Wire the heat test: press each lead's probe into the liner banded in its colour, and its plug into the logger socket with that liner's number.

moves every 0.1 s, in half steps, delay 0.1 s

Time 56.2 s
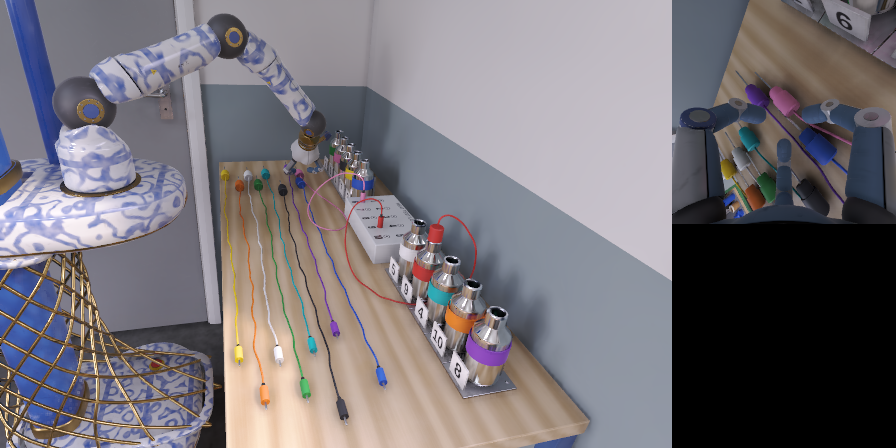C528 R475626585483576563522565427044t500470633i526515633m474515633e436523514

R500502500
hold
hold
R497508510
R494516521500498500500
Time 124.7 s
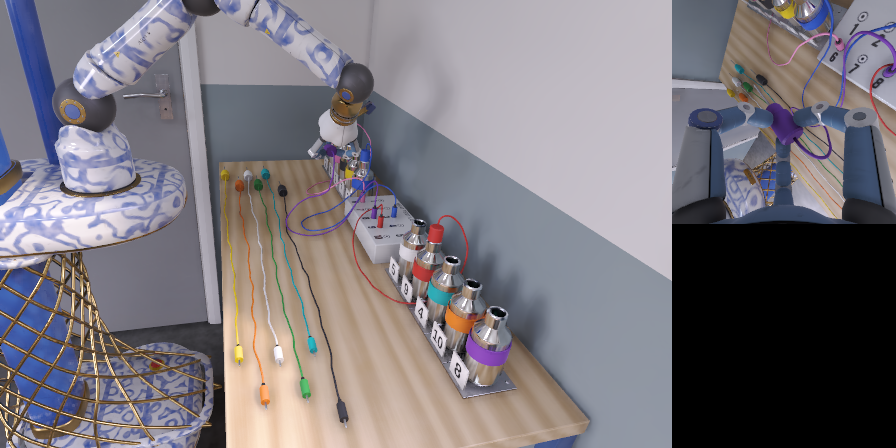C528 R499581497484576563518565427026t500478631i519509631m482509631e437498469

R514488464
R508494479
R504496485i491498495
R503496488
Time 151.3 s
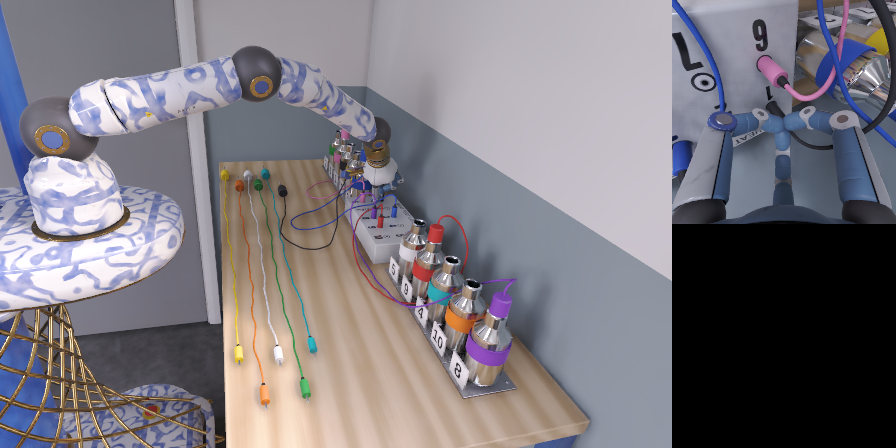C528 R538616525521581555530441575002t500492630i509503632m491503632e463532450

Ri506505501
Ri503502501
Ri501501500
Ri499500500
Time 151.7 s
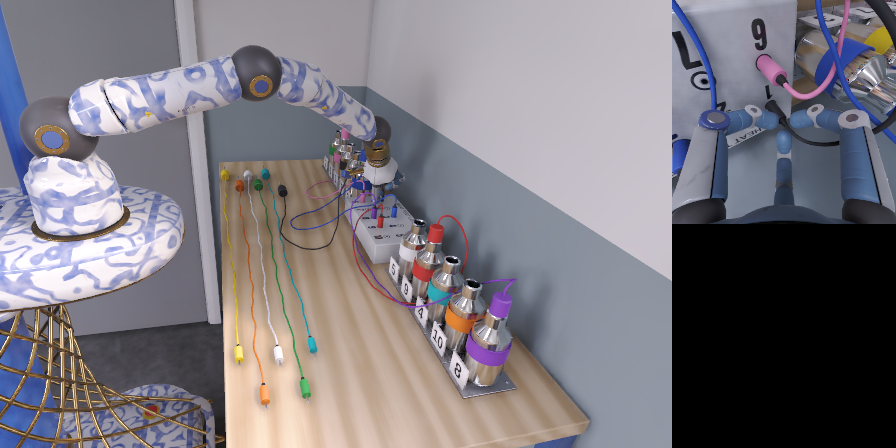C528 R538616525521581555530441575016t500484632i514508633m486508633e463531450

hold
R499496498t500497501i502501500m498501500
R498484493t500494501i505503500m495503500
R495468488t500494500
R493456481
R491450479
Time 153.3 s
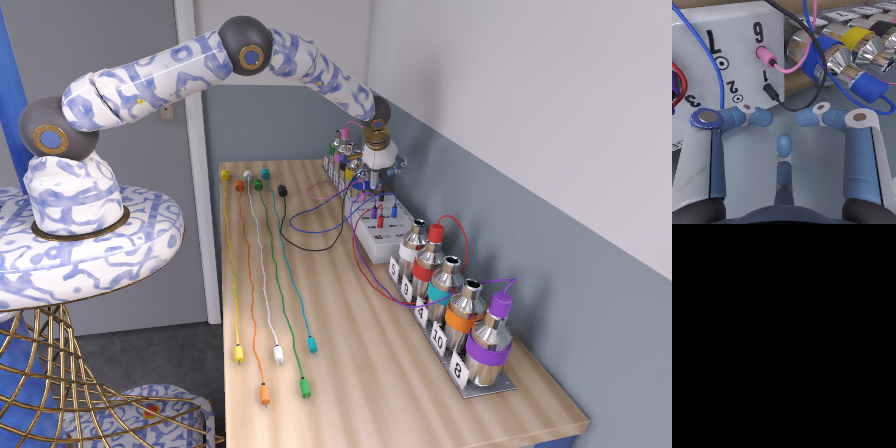C528 R535604520521581555530441575028t500478632i519511633m481511633e460520446

B500504500
B500505500
R500500500 B500506500
B500508500
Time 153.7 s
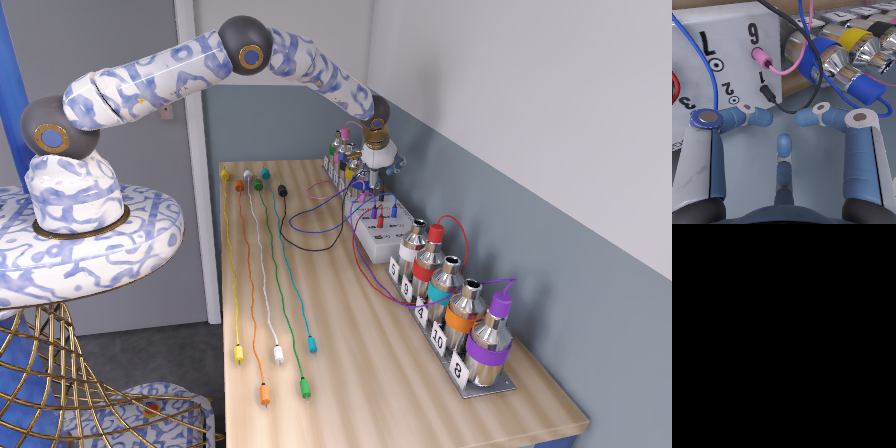C528 R535604521521581555530441575028t500478632i519511633m481511633e460520447

B500509500
B500510500
B500510500
B499510500
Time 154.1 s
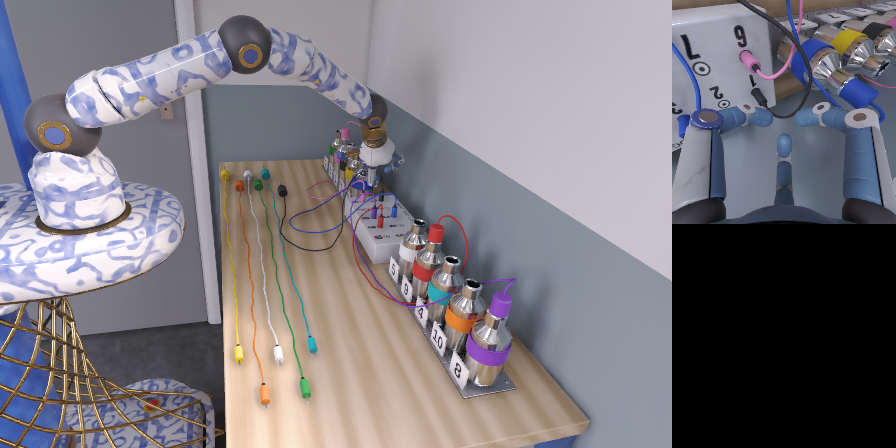C528 R534604525521581555530441575028t500478632i519511633m481511633e459520451

B499509500
B500509500
B500508500
B500507500
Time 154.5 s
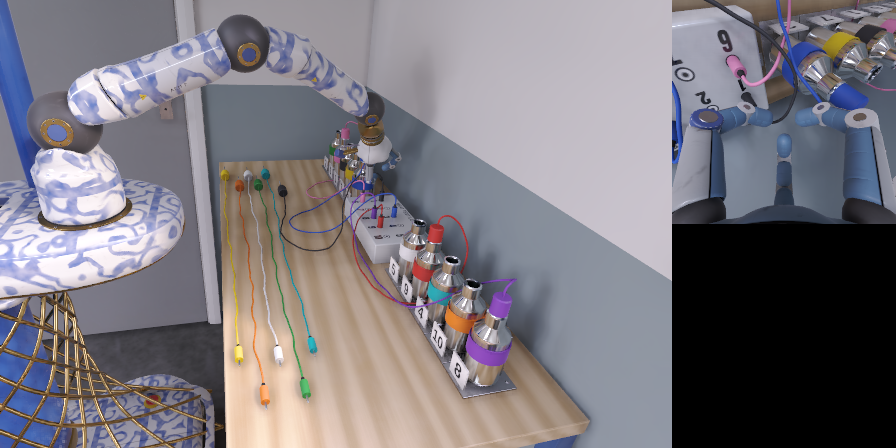C528 R533604529521581555530441575028t500478632i519511633m481511633e457520455

B500505500
B500503500
hold
B500501500
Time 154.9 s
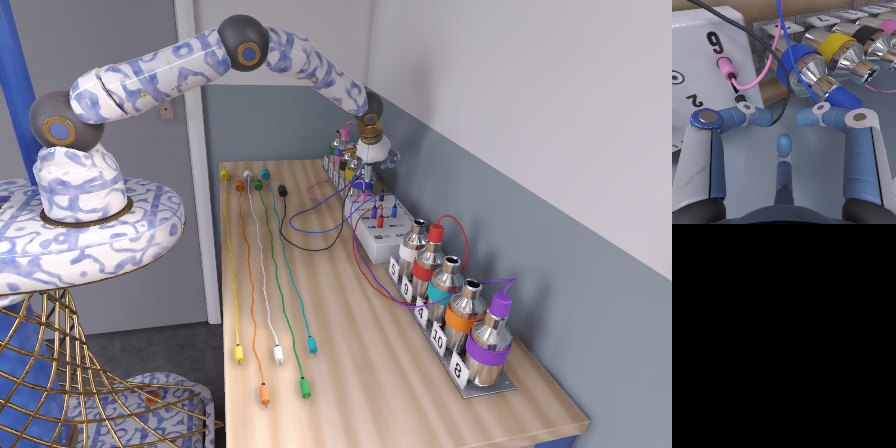C528 R532604531521581555530441575028t500478632i519511633m481511633e457520457

hold
hold
B500501500
hold
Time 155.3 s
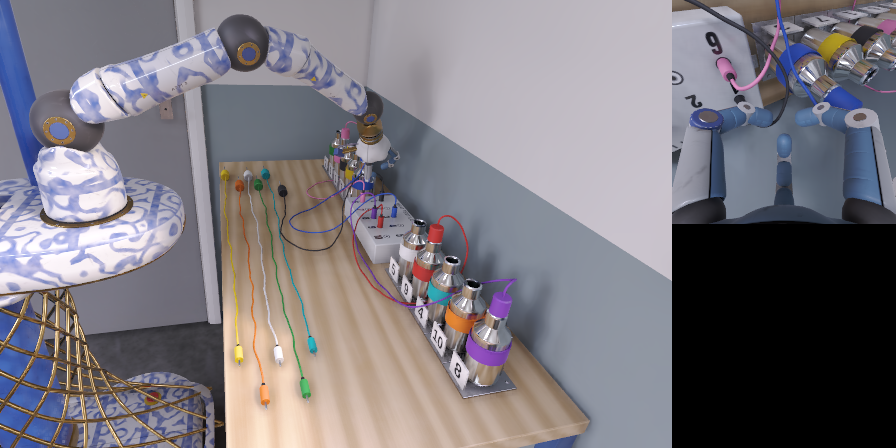C528 R532604531521581555530441575028t500478632i519511633m481511633e457520457

B500502500
B500503500
B500503500
B500503500
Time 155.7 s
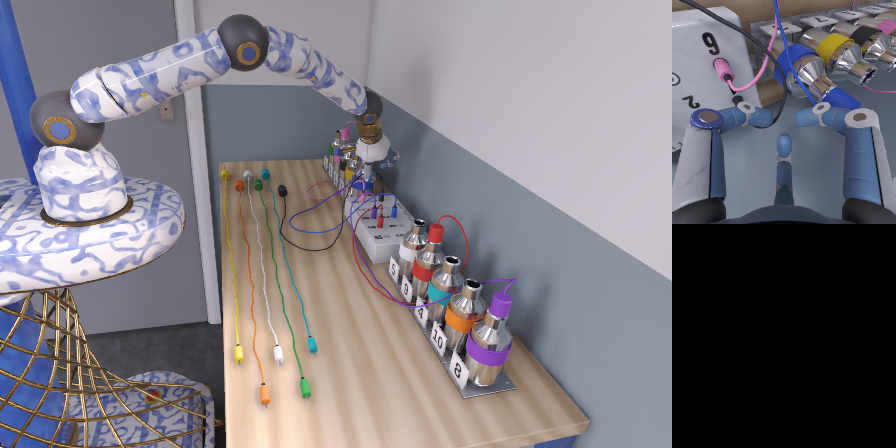C528 R532604532521581555530441575028t500478632i519511633m481511633e456520458

B500503500
B500503500
B500503500
B500504500
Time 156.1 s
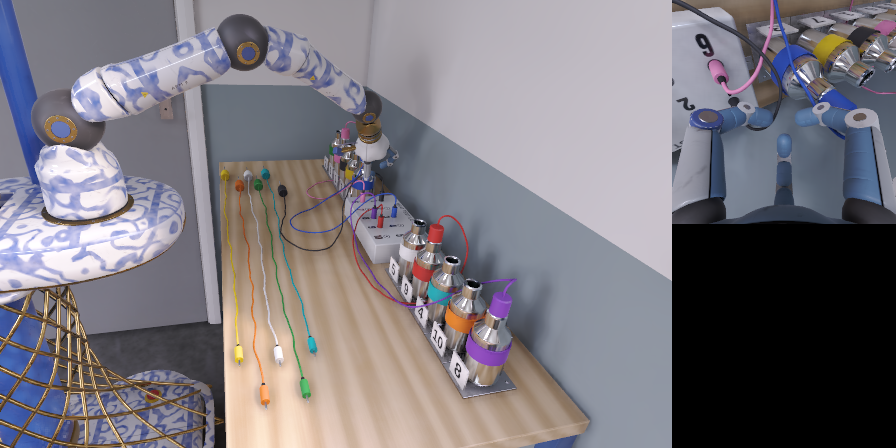C528 R532604534521581555530441575028t500478632i519511633m481511633e456520460

B500504500
B500505500
B500505500
B500505500
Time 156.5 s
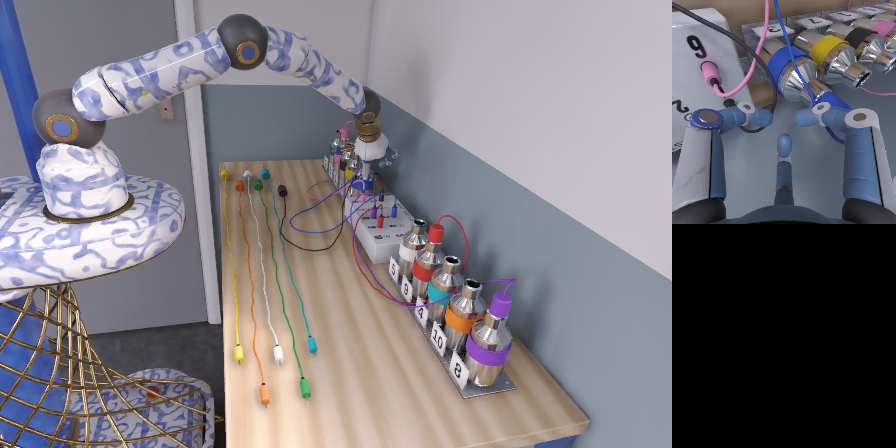C528 R531604535521581555530441575028t500478632i519511633m481511633e456520461

B500505500
B500505500
B500505500
Ri503504502 B500505500
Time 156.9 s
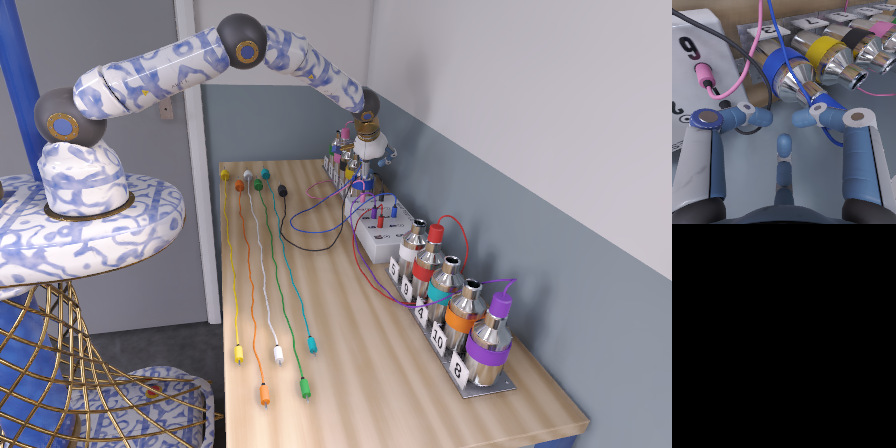C528 R531604537521581556530441575026t500478632i517508631m481511633e455520463

B500505501
Ri505507503 B500506501
Ri506509504 B500506501
Ri508510506 B500505500
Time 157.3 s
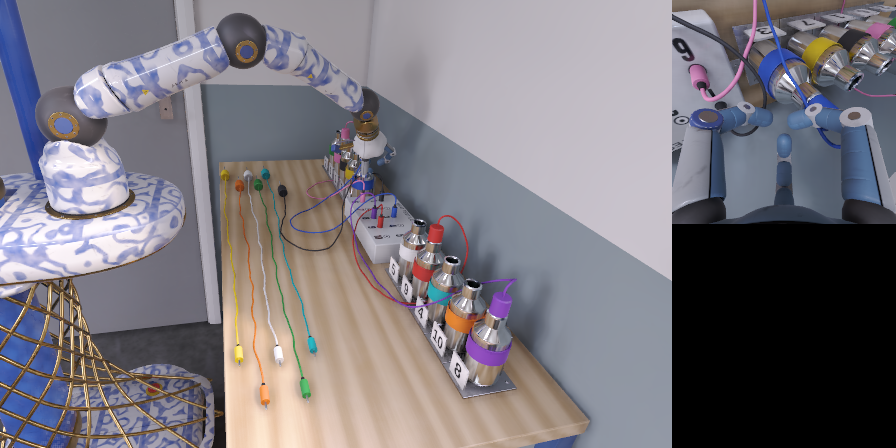C528 R530603538520580556530440575023t500478632i514504628m481511633e455520464

Ri510512508 B499505501
Ri512514509 B499506501
Ri514516509 B500506501
Ri516518510 B501505500
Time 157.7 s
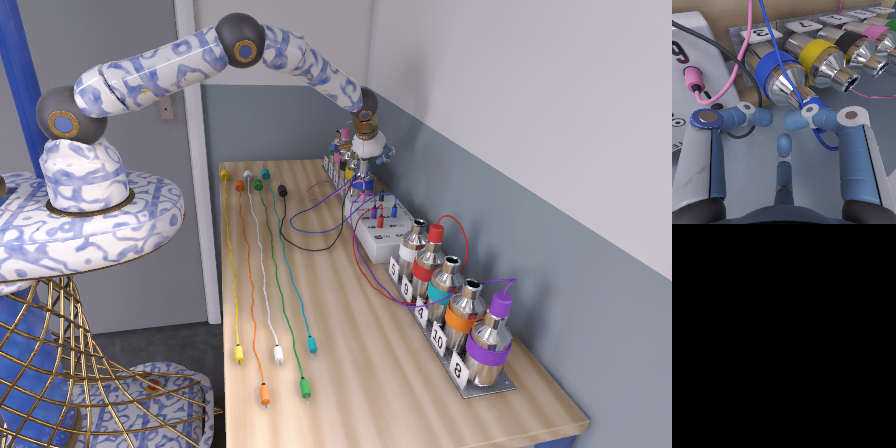C528 R529603539520580556529440574021t500478632i512501627m481511633e454520466

Ri518521511 B500505501
Ri519523511 B500505501
Ri520526512 B500505501
Ri517528511 B500505500
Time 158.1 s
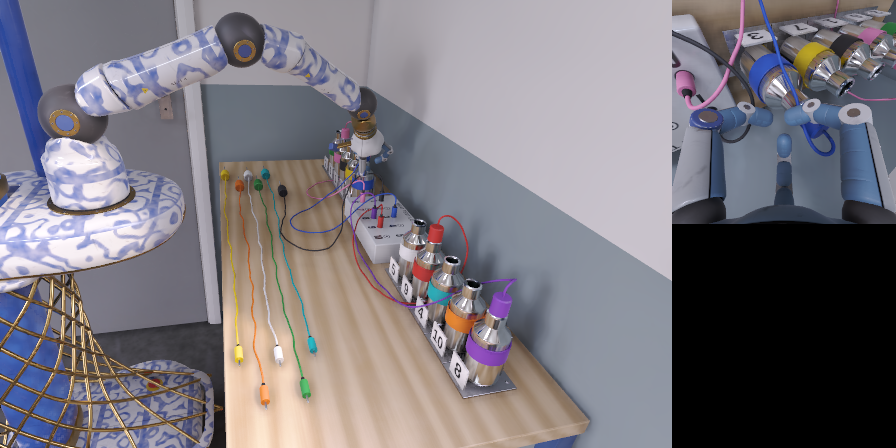C528 R528603541520580557529440575025t500478632i517499628m481511633e454519467

Ri518531512 B500504500
Ri519533512 B500504500
Ri519535512 B500504501
Ri520537512 B500503501
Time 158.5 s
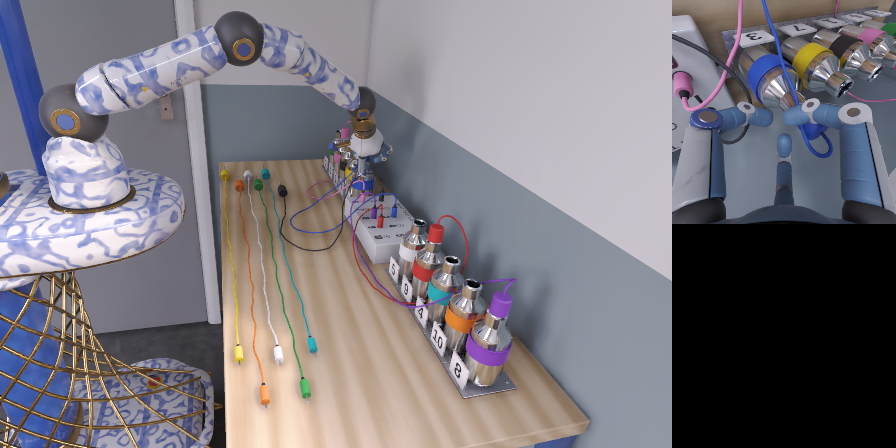C528 R528603542520580556529440575025t500478632i517498627m481511633e453519469

Ri521540512 B500503501
Ri522542512 B500503500
Ri522544512 B500503500
Ri523546511 B500502501
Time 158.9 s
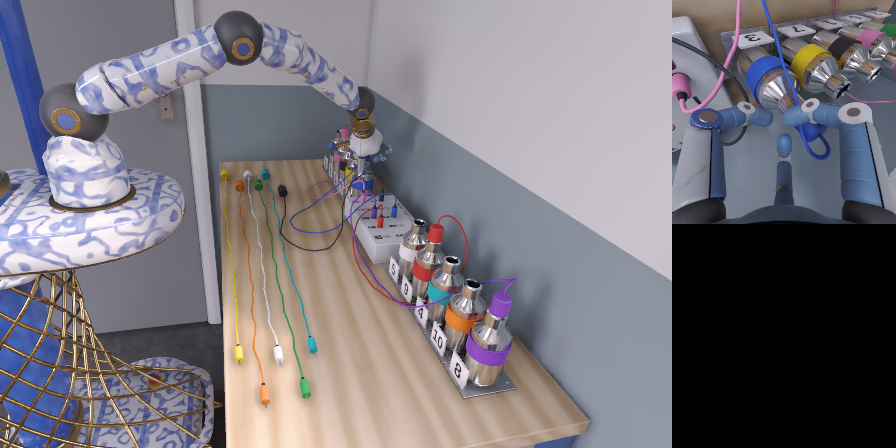C528 R528603542520580556529440575025t500478632i517498627m481511633e453519470

Ri523548511 B500502501
Ri523550511
Ri523552510 B500501501
Ri523554510
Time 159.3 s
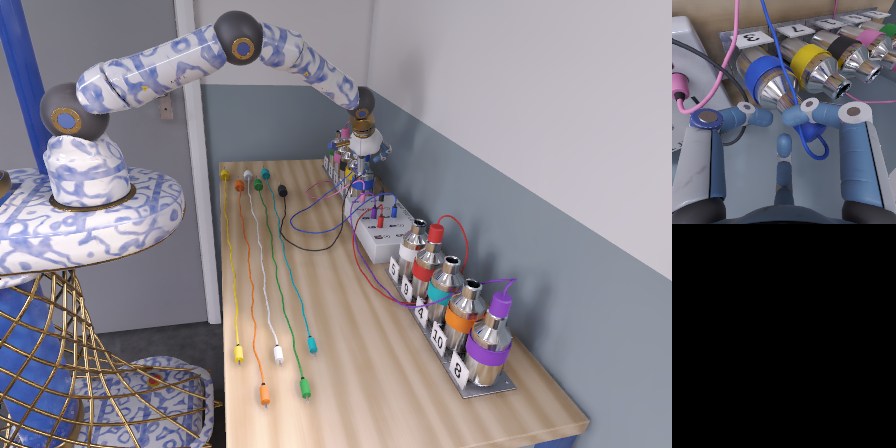C528 R528603542520580556528440575025t500478632i517497626m481511633e452519470

Ri522555510 B500501500
B500502500
B500504501
B500504501
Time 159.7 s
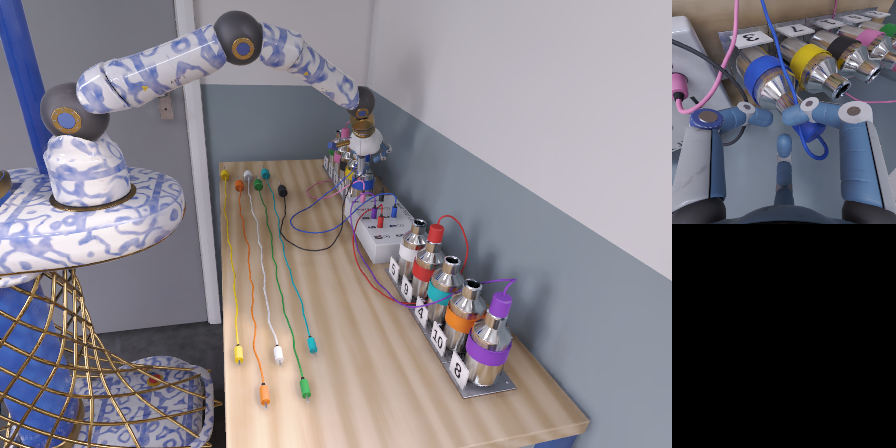C528 R528603543520580556529440575025t500478632i518496626m481511633e452519471

hold
hold
Ri506527497
Rt500506502i496506498
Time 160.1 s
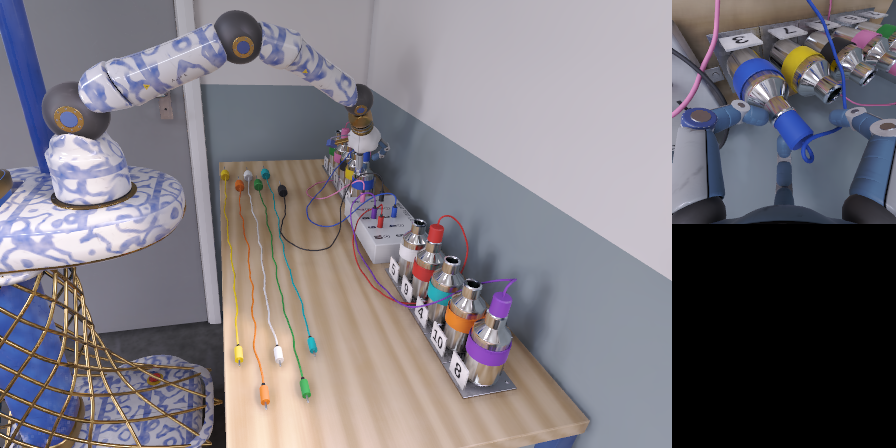C528 R527603546520581555529441576056t500473631i538547638m481511633e452519474

Rt500507502i488497498
Rt500509502i483482498
Rt500509502i483472496
Rt500509502i488473496
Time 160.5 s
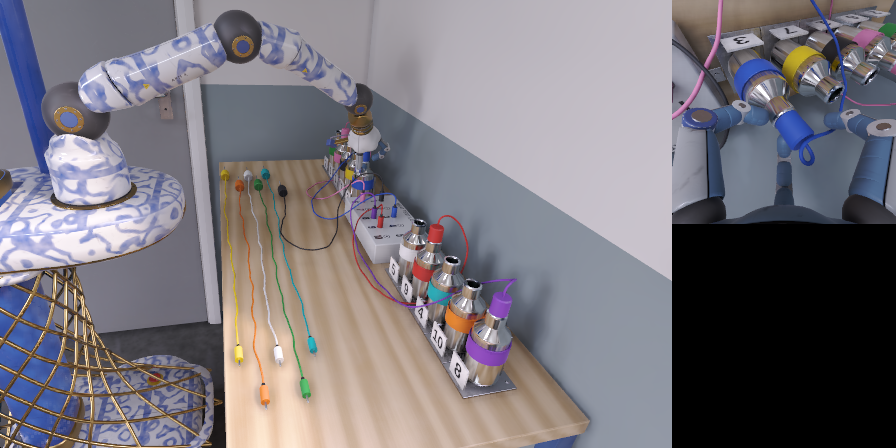C528 R527603546520582554530442576047t500474632i527538636m481511633e451519474

Rt500510502i493481497
Rt500510501i496491498
R501504504500500500500t500511500i496493498
Rt500512499i495492497
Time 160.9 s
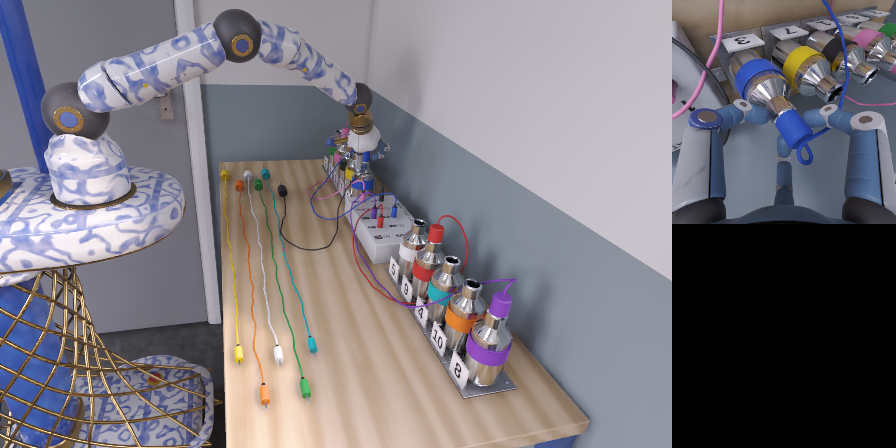C528 R527603546520582554530443576034t500475634i521519635m481511633e451518474

R500506506502502501500t500503499i502494497m493503500
R494504507503506505500t500500498i503494496m493504500
R483504502503514511500t500499498i503493495
R471502492504522518500t500498498i503494496
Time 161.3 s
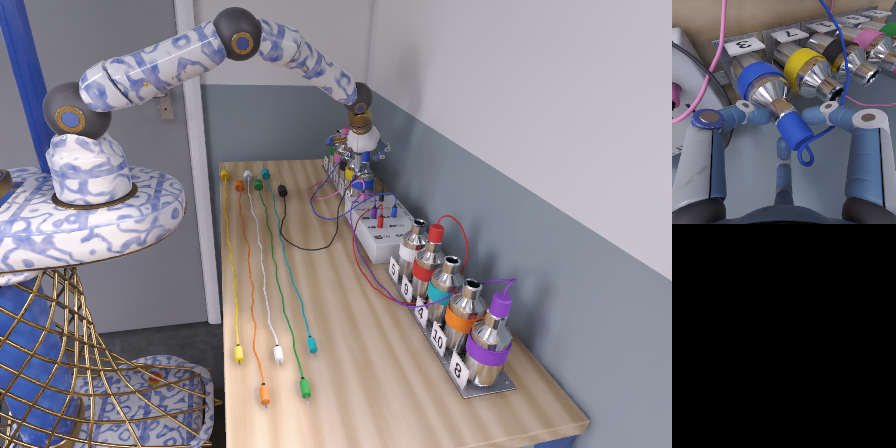C528 R525603546519583553534444575037t500476634i524515633m476514633e451517475

R462500481502530523500t500495499i502499500
R452500477502536530500i501502502
R446500477501540533500t500496500m501499499
R445500475501540535500
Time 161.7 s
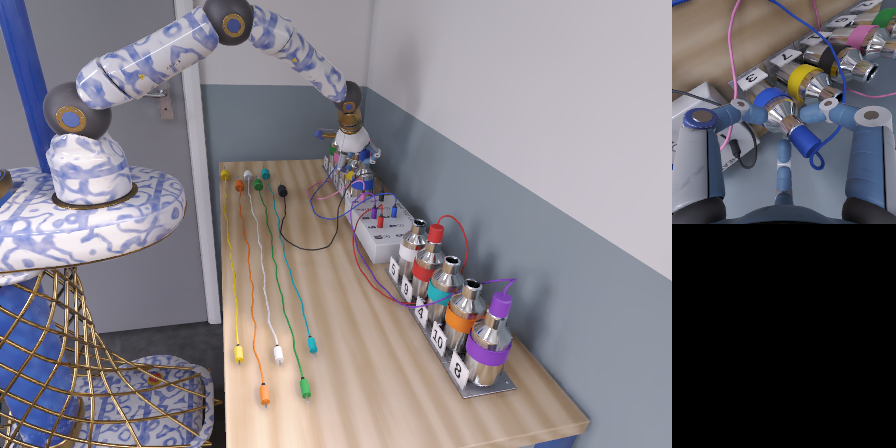C528 R516604542516585550562451562043t500472633i526513632m473516633e447511474

R447500475501540535500
R448500478501540535500i500501500
R447500482501540535500
R446502486501540535500
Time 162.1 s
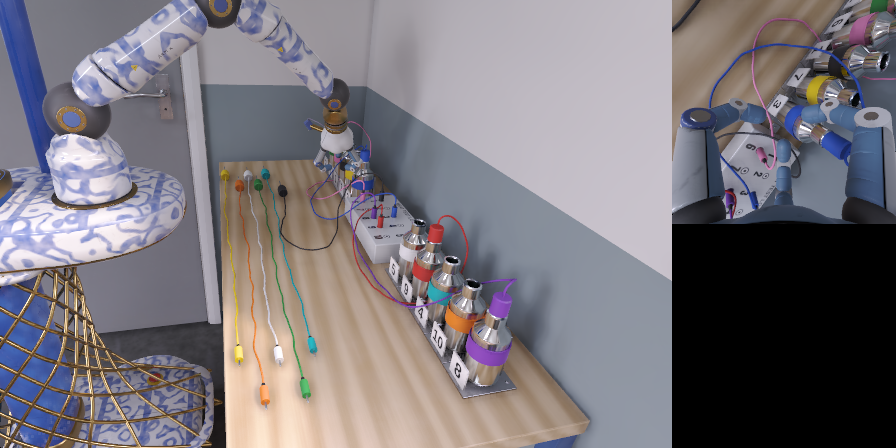C528 R504604536508587548588471537044t500470633i526515633m474515633e442503474

R447504490501542535500
R449504499501540533500
R449506503501540533500
R448506507501540533500
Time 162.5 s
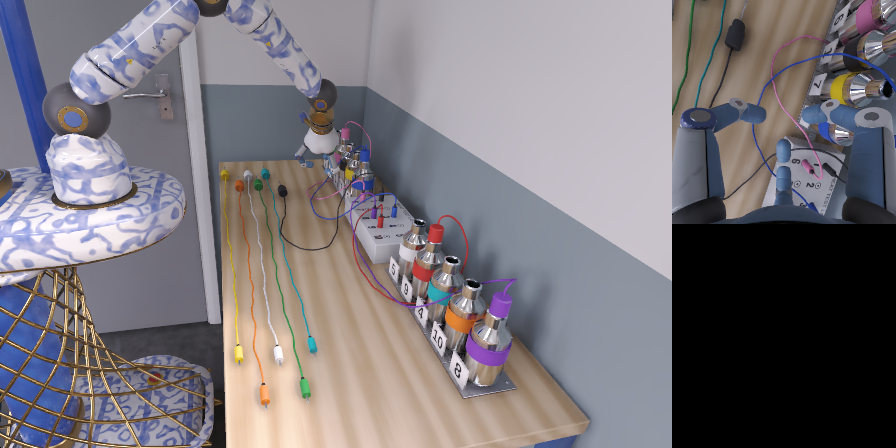C528 R492605535501588548600495507044t500470633i526515633m474515633e437499475

R447508513501540535500
R447508519501540535500
R448510523501540533500
R448510523501540533500
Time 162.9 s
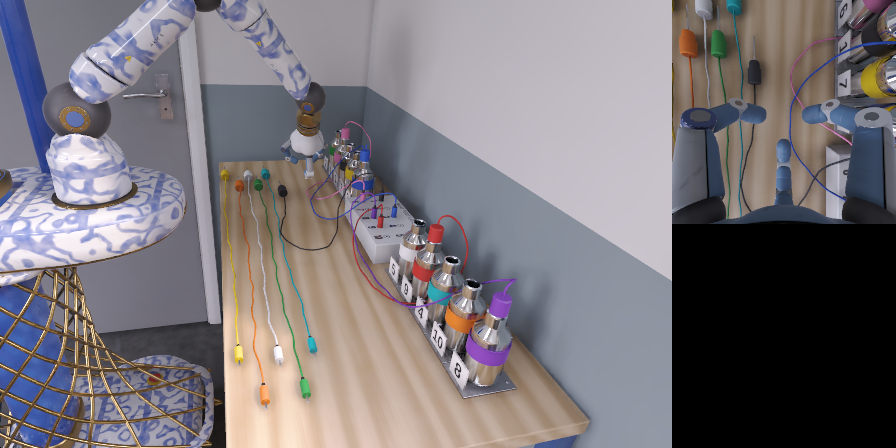C528 R480606539493586550594522475044t500470633i526515633m474515633e434497477

R452514524501540533500
R456520524501540533500
R463526521501540533500
R470532519503540534500
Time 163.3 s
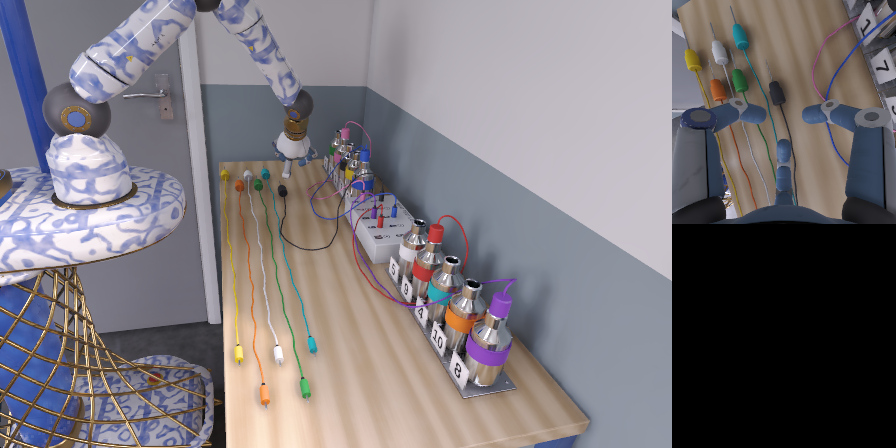C528 R470610544488583554574544449044t500470633i526515633m474515633e433497480

R477540517503540534500
R486548513501540533500
R493550511502538532500
R496544507501534527500
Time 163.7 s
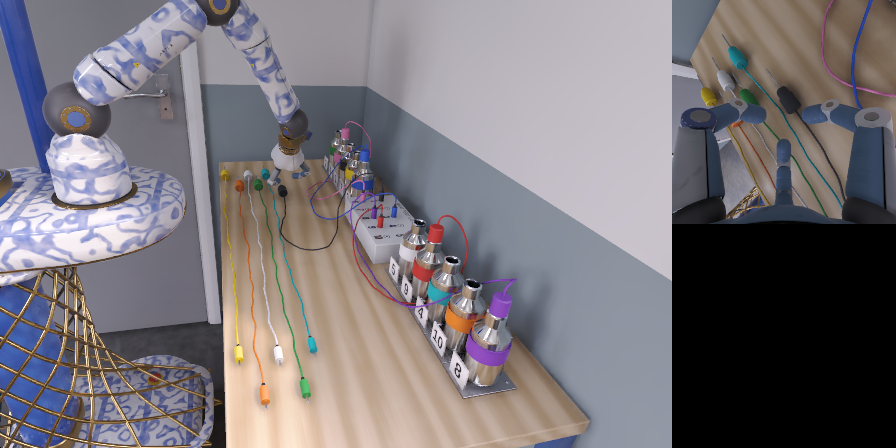C528 R465620548484579560541560432044t500470633i526515633m474515633e438503482

R497536503501526521500
R499524504501518513500
R499512502502510507500
R500504500501504502500
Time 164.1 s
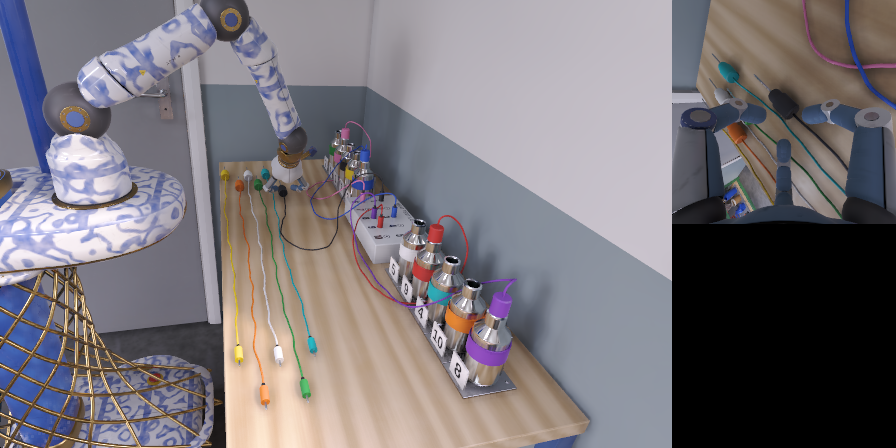C528 R465627549484576563519565427044t500470633i526515633m474515633e443510482

hold
hold
R495508509e498506514
R493518519e501514519
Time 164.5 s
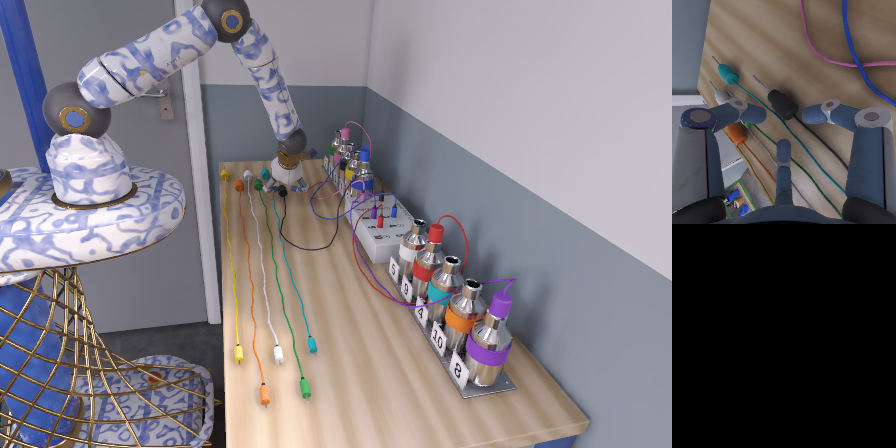C528 R465627549484575564518566427044t500470633i526515633m474515633e444510481

R492522523
R495520519
R496518515
R496518514
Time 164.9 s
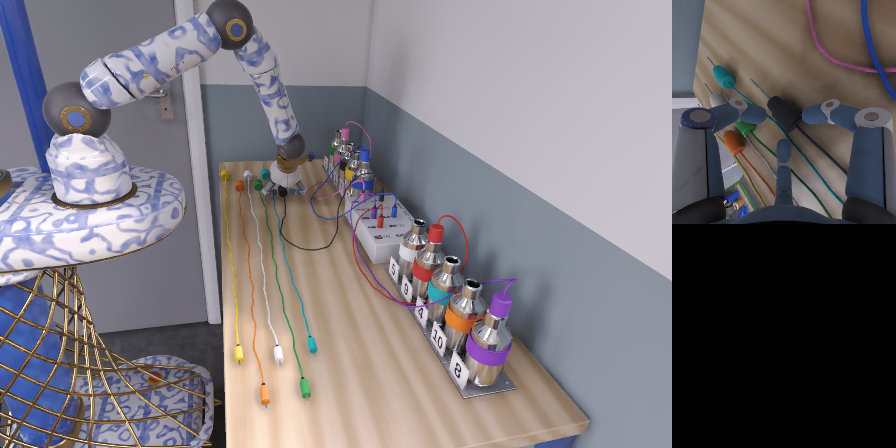C528 R464632554484575564518566427044t500470633i526515633m474515633e445514485

R497516512
R497514510
R498508506
hold
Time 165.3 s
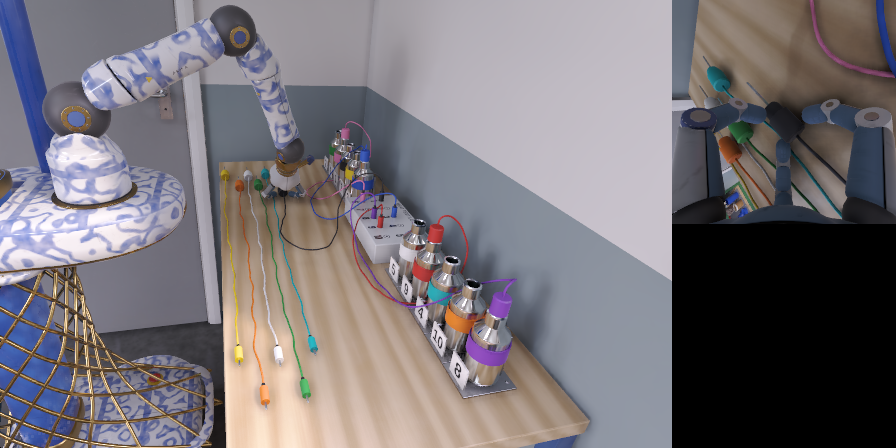C528 R463635556484575564518566427043t500470633i526515632m474513632e446517487

R499504502m500502501
Rt500504500i498499500m502501501
R499504502t500506500i496498500m504499501
hold
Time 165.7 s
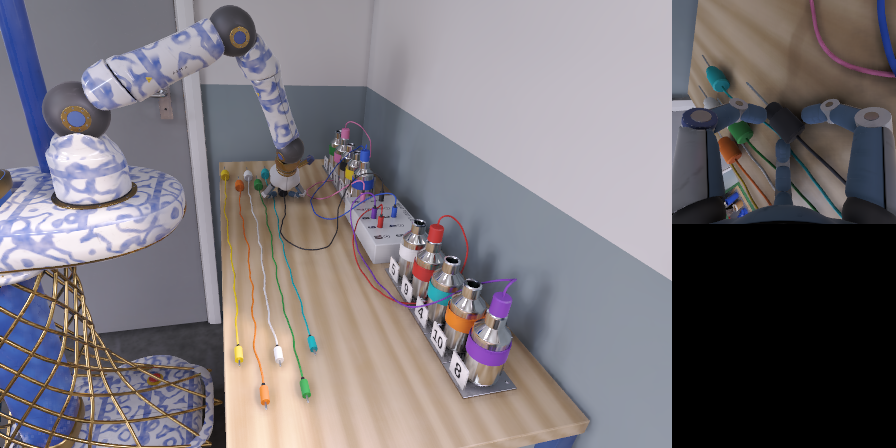C528 R463635556484576564518565427041t500472633i525514632m475513631e446517487

R499504502t500504500i496498500m504499501
Rt500503500i496498500m504499501
Rt500498500i496498501m504499501
Ri496498501m504499501
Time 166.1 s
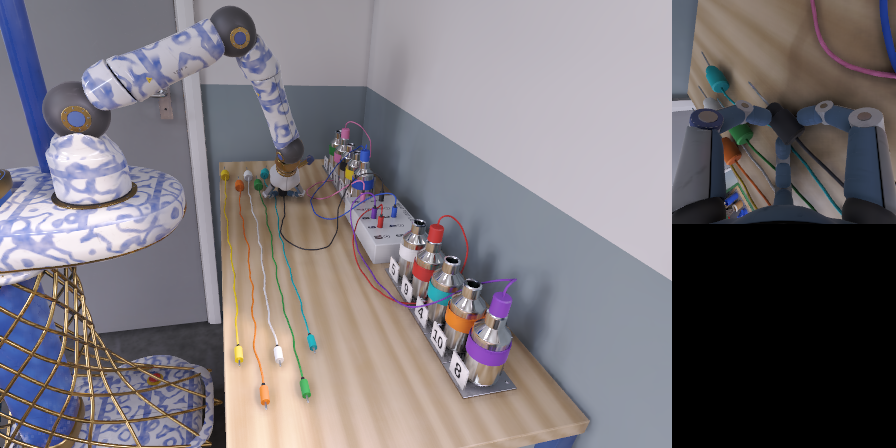C528 R463635556484576564518566427031t500476633i521512632m479510632e446518487

Rt500501499i498500499m502500500
Rt500505498i495499497m505499498
Rt500507497i493497495m507498496
Ri492497496
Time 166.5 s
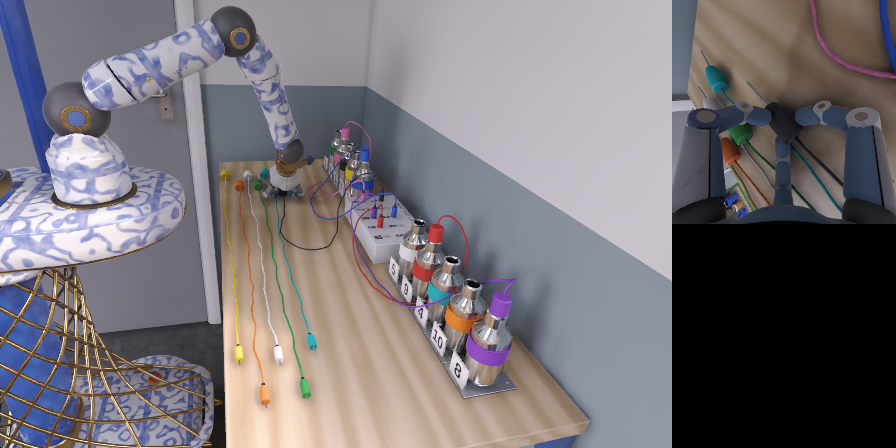C528 R463635556484575564518566427029t500476632i520510632m481509632e446518487

R501504498t500506498m507497496
hold
hold
hold
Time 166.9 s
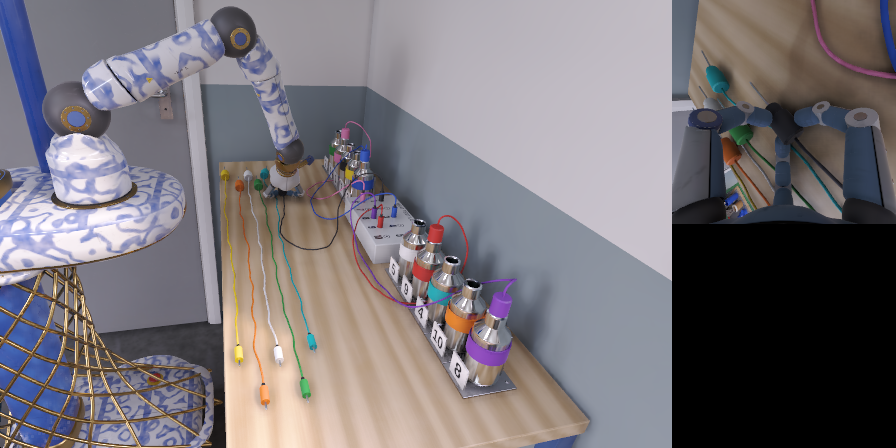C528 R463635557484575564518566427028t500477632i519510632m481509631e446518487

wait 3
R501492498t500507497i491496495m509497495
R501480498
R502460494i490495494m510496495
R503444490
